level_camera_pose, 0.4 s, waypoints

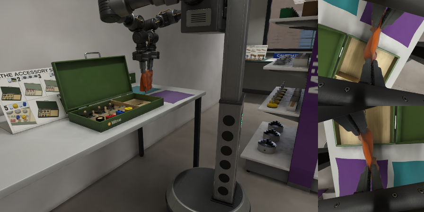R -68 178 1393, -11 99 -12, -90 -5 43, 5. L -105 177 1310, 2 99 16, 90 5 -43, 4. Base. Camera 391, -1 30 95, 100 2 0
R483544598489599488410495543005 L474544577502599516590505457004 B500500500

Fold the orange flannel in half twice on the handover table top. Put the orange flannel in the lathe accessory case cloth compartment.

R483544599489599488410495543007 L474544577502599517590505457001 B500500592
